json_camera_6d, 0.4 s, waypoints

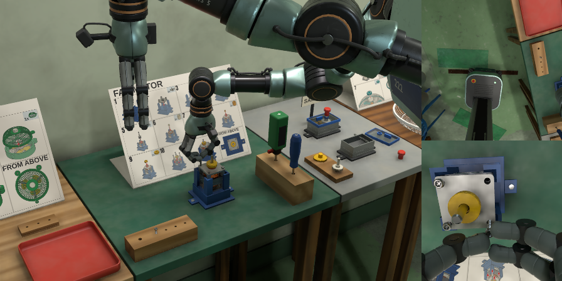R -32 52 1621, -3 86 50, -85 24 -47, 0, tips 0 -10 129, 12 7 130, -12 4 129. L -133 -69 971, -3 86 51, -20 -51 84, 126, tips 0 75 145, 12 -74 147, -12 -74 147. Base. Camera 964, 1 -87 -49
{"right": {"position": [-0.032, 0.052, 1.621], "rotation": [0.522, 0.444, -0.728, -0.852, 0.237, -0.466], "gripper": 0.000, "thumb": [0.000, -0.010, 0.129], "index": [0.012, 0.007, 0.130], "middle": [-0.012, 0.004, 0.129]}, "left": {"position": [-0.133, -0.069, 0.971], "rotation": [-0.979, 0.076, -0.191, -0.203, -0.505, 0.839], "gripper": 0.126, "thumb": [0.000, 0.075, 0.145], "index": [0.012, -0.074, 0.147], "middle": [-0.012, -0.074, 0.147]}, "base": [0.000, 0.000, 0.000]}

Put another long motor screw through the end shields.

{"right": {"position": [-0.032, 0.066, 1.630], "rotation": [0.522, 0.445, -0.728, -0.853, 0.237, -0.466], "gripper": 0.000, "thumb": [0.000, -0.008, 0.127], "index": [0.012, 0.003, 0.128], "middle": [-0.012, 0.004, 0.129]}, "left": {"position": [-0.132, -0.068, 0.971], "rotation": [-0.979, 0.073, -0.190, -0.201, -0.505, 0.840], "gripper": 0.126, "thumb": [0.000, 0.075, 0.145], "index": [0.012, -0.074, 0.147], "middle": [-0.012, -0.074, 0.147]}, "base": [0.000, 0.000, 0.000]}
